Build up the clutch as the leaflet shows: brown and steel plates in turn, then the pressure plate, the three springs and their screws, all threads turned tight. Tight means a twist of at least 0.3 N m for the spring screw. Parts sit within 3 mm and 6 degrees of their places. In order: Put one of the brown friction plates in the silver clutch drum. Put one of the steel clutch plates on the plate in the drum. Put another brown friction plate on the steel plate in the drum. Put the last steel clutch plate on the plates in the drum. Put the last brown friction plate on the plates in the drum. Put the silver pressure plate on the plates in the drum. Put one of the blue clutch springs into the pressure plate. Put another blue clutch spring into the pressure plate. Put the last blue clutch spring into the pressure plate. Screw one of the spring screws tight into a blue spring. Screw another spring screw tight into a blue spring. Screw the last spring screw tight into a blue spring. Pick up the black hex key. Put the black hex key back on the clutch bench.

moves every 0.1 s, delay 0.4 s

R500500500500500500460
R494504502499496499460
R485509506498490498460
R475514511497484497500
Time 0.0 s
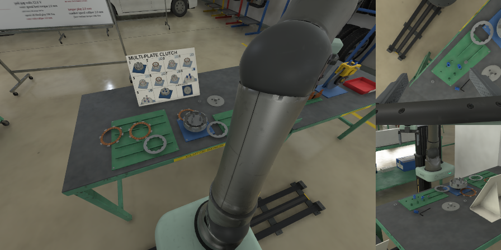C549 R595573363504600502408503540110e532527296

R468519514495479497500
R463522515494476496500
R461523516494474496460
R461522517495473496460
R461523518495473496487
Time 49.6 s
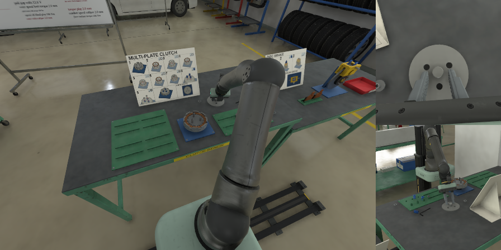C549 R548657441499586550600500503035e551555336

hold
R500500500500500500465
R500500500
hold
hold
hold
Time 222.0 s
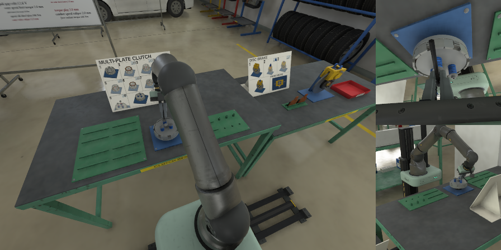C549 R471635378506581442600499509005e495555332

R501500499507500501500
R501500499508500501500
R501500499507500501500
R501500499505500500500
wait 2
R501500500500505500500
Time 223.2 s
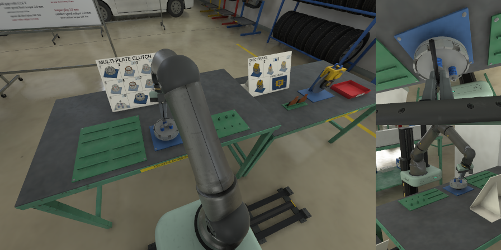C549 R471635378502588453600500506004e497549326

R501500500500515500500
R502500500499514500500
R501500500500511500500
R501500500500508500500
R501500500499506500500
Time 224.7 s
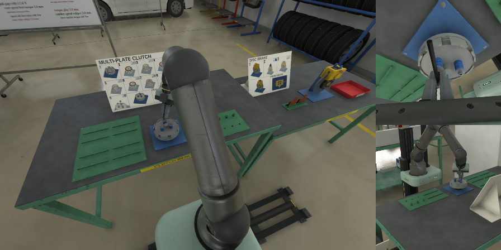C549 R472635378480588458590500457005e501544323

hold
R500500500500496500500
R501499500500492501500
R501497500500493501500
R501495500500496500500
R500493499500496499500
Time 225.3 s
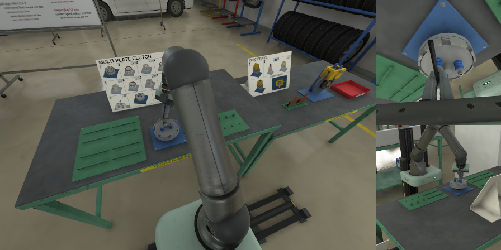C549 R472635378480588458591500457004e501544323

R499492497500494500500
R498494493500490500500
R497497491500486500500
R496499491500484500500
R498500491500483500500
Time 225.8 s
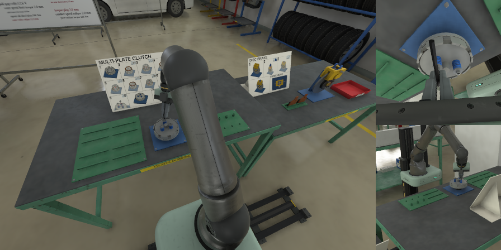C549 R472634378485588456595500468004e500545323

R498500491500483500500
R497499491500484500500
R497499491500484499500
R497499491500484499500
R497500491500484500500
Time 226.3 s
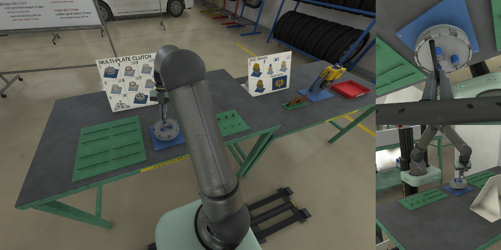C549 R471632373496588453600501493004e499544321

R499501492500486500500
R499504495500491500500
R499506498500496500500
R500505500
hold
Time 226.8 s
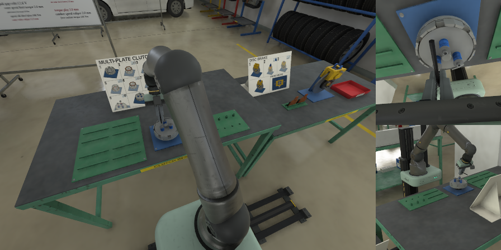C549 R469632368511589455597500524004e497544319

R500500500500500500500
hold
hold
R500501500500499500500
R500502500
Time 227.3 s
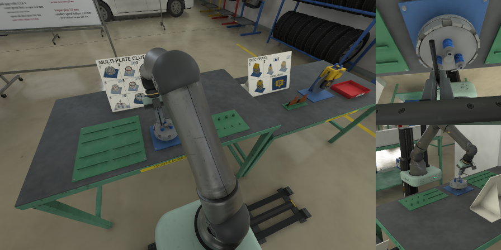C549 R469634367515588456594500533004e496544319

R500503500
R500503500
R500503500
R500502500
R500502500
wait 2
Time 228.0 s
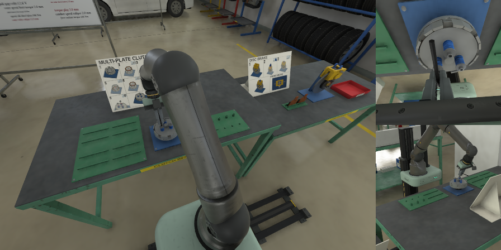C549 R469635367516588456594500534004e495544319

hold
R500499500500506500500
R500499500500511500500
R501500500500513500500
R501500500500514500500
R501500500500514500500
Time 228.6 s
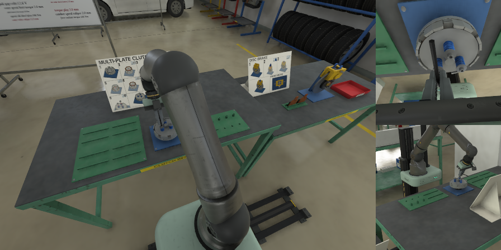C549 R469635367515588456595500532004e495544319

R501500500500514500500
R501500500500514500500
R501500500499513500500
R501500500499510500500
R501500500500507500500
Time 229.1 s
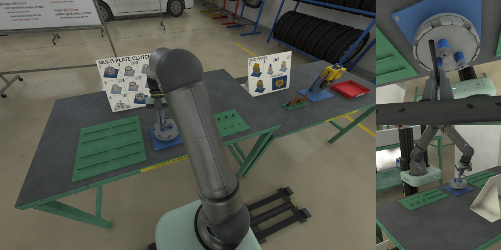C549 R469635367503589454600500508004e497543319

R501500500500506500500
R500500500500506500500
R501500500500506500500
R501500500500506500500
R501500500500506500500
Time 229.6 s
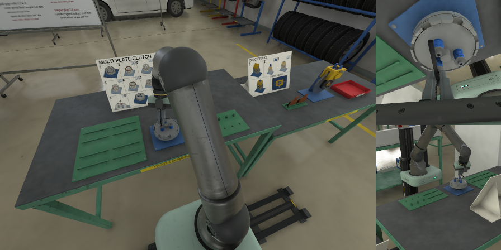C549 R469635367495588454600500490005e499542318

R501500500499506501500
R501500500499506501500
R501500500500506500500
R501500500500506500500
R500500500500498500500
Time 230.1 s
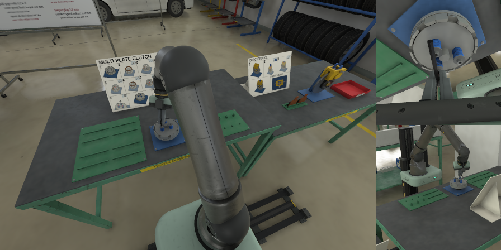C549 R469635367491589454598500481005e500541317

hold
hold
hold
hold
R500500500500496500500
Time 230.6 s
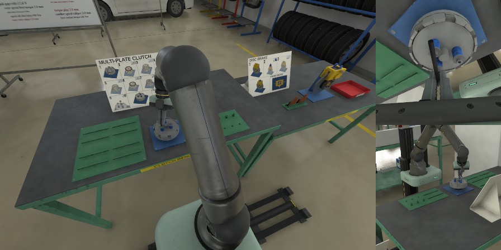C549 R469635367490588454598500479005e500541317

R500500500500491500500
R500498500500492500500
R501495500500496500500
R503493501500499500500
R506492502500501500500
R512494505500504500500
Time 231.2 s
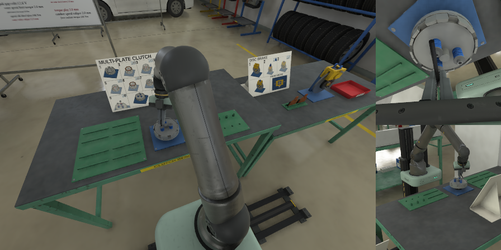C549 R469635367493588454599500485004e500542318

R518497507500505500500
R520499507499505500500
R518500506499505500500
R512504504500503500500
R505506502
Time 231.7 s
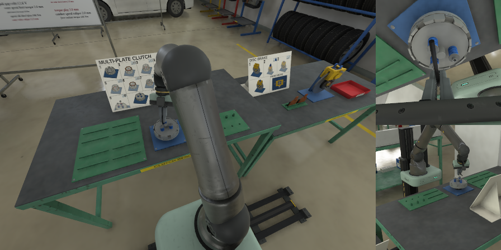C549 R472632368493588454599500486004e501541317

R501505501
R501502500
hold
hold
R500501501
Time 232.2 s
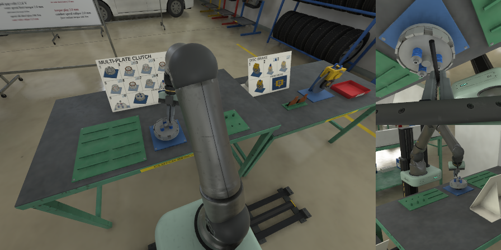C549 R480633370490588454598500479004e504541319

R499502501
R499502500
R500502500
R500503500
R500503500
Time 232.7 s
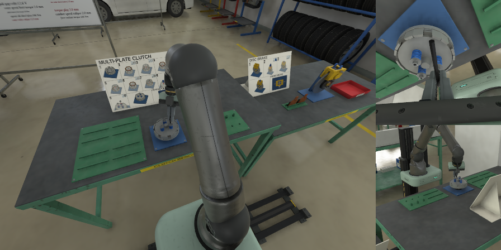C549 R480634371490588454598500480004e504541319

hold
hold
hold
R500500500500506500500
R501500500500512500500
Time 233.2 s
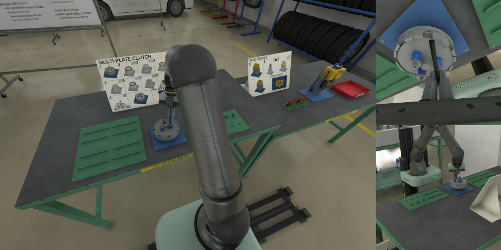C549 R480635371490588454598500480004e504541320

R501500500500514500500
R501500500500514500500
R501500500500514500500
R501500500500513499500
R501500500500510499500
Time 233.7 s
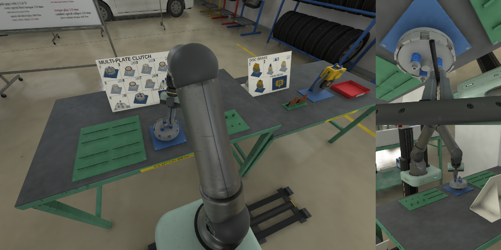C549 R480635370485588455595500468004e505541319

R500500500500507500500
R500500500500506500500
R500500500500498500500
hold
hold
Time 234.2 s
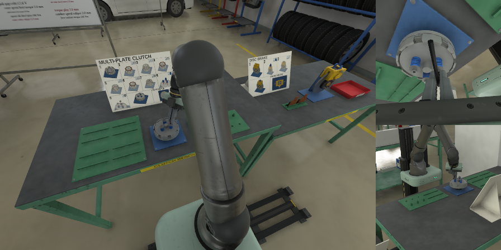C549 R480635370476588459586500449004e507539317

hold
hold
R500500500500504500500
R501500500500507500500
R501500500500506500500
hold
